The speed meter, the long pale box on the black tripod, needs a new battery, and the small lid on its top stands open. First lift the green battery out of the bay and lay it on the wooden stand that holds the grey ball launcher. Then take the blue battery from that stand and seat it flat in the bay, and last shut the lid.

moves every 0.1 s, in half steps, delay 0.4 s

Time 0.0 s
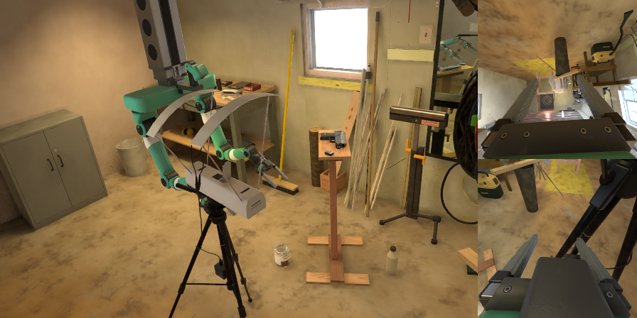C526 R460752612559554440429500430080e382731691 L531752682559554440571500570080e452731761

hold
B496500500
B485500500
B471500500
B457500501
B447500501
B441500501
B440500501
B442500501
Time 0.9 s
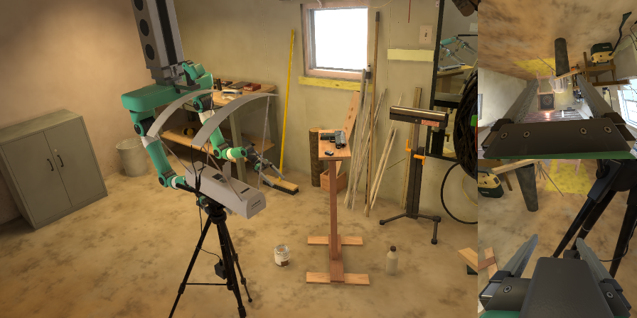C526 R453752619559554440429500429080e374731699 L524752690559554440571500571080e445731769

B448500500
B457500500
B470500500
B485500500
B498502496
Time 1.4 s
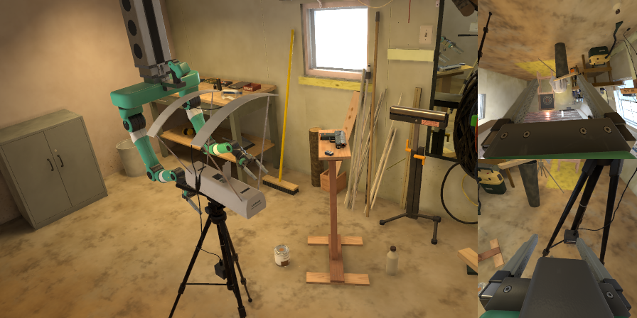C526 R429752643559554441429500429080e352731720 L500752714559554441571500571080e423731791

B505506487
B508511473
B510517460
B512522448
B515526438
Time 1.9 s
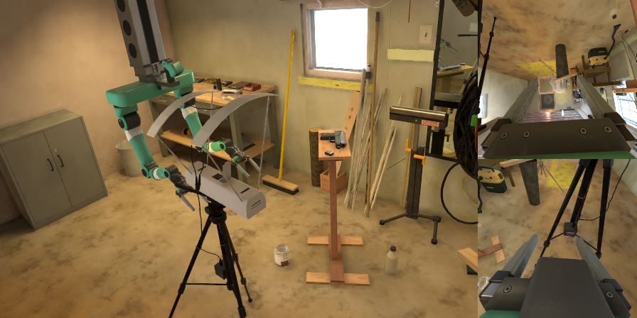C526 R424752647559554440428500430080e347731727 L496752716559554440572500570080e419731796

B517529431
B519531426
B520532424
B520531424
B519530427
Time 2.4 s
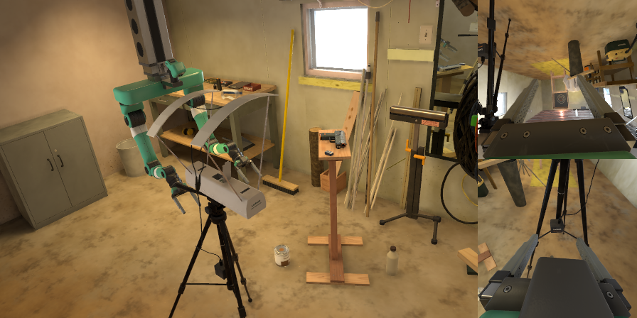C526 R411752640546554429416500446080e350731734 L495752694546554429584500554080e435731788

B517528433
B515525441
B512520451
B509515463
B506510476
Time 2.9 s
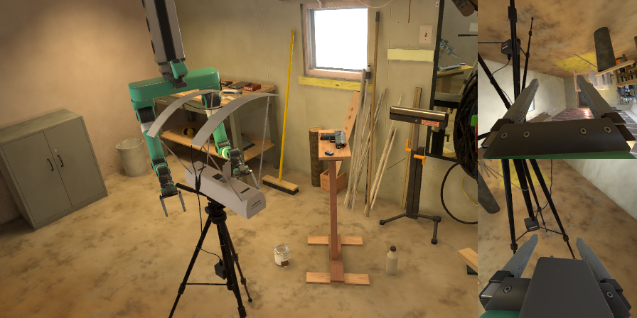C526 R390752636525554420404500471080e358731742 L486752665525554420596500529080e453731771

B502505490
hold
hold
hold
hold
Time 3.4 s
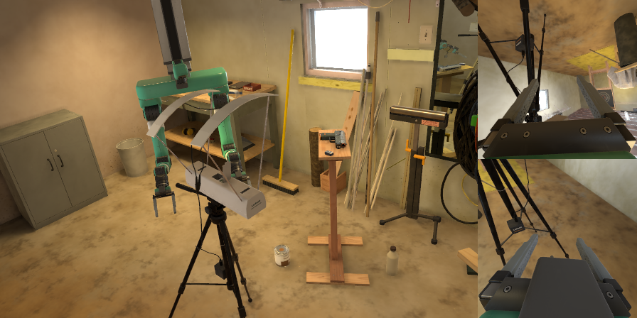C526 R381752636515554417401500483080e362731746 L480752653515554417598500517080e460731763

hold
R500496500 L500496500
R500486500e500486500 L500486500e500486500
R500468500e500468500 L500468500e500468500
R500450500e500454500 L500450500e500454500
R500440500e501450497 L500440500e501450497
R500444500e499450498 L500444500e499450498
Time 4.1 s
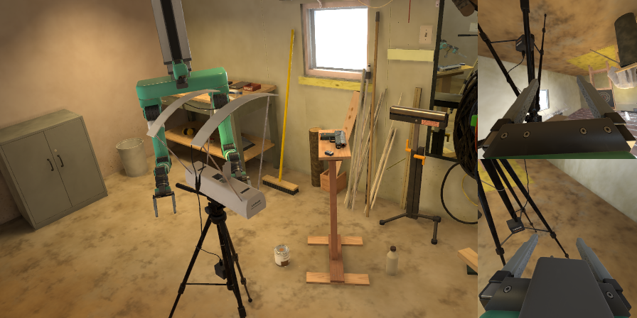C526 R381751636515554417402500483080e362731745 L480752653515554417598500517080e460731763

R500448500e499450498 L500448500e499450498
R500452500e500450500 L500452500e500450500
R500456500e500450500 L500454500e500450500
R500466500e499454503 L500466500e499454503
hold
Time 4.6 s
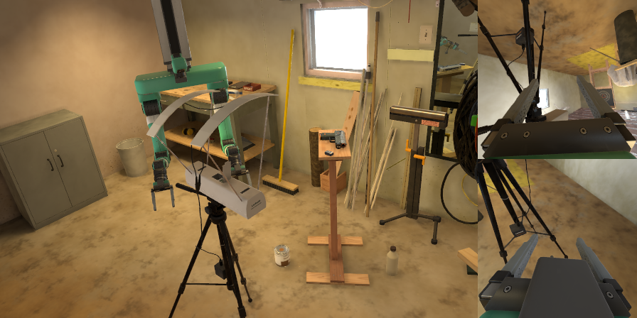C526 R381740636515554417402500483080e362720745 L480740653515554417598500517080e460720763

hold
hold
hold
hold
hold
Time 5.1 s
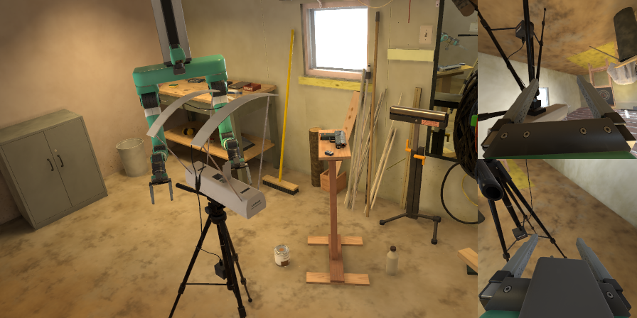C526 R381732636515554417402500483080e362711746 L480732653515554417598500517080e460711763

L504496499499500496500
L512490498497502490500
L523480499495504483500
L535468500492506473500
L548456500489506464500
L561444502485506452500
L573430507484504440500
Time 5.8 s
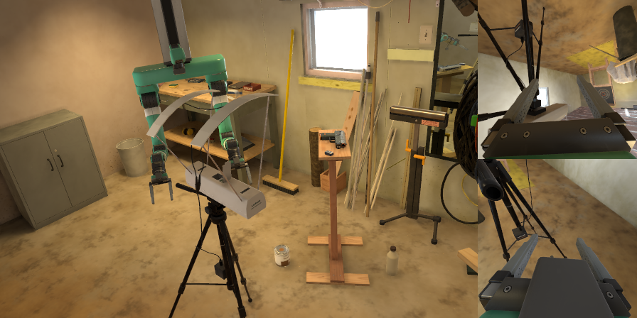C526 R381732636515554417402500483080e362712746 L481731653516553416599497517080e460712763

L585408511480502429500
L602374519477496411500
L620326528468486397500
L621278538458474392500
L603240550447470395500
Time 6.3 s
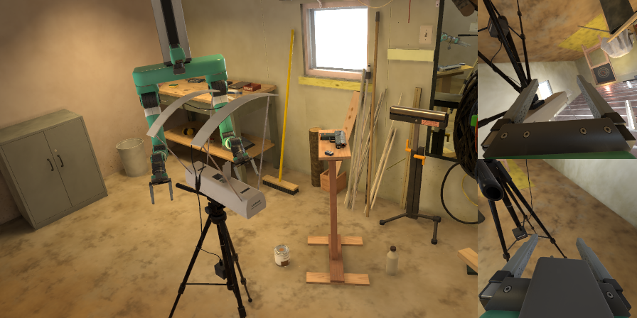C526 R381732636515554417402500483080e362712746 L494719654528536411592464514080e462712766

L567220561438470400500
L524216572434476401500
L476230579437484398500
L435258581446492393500
L400298577458496390500
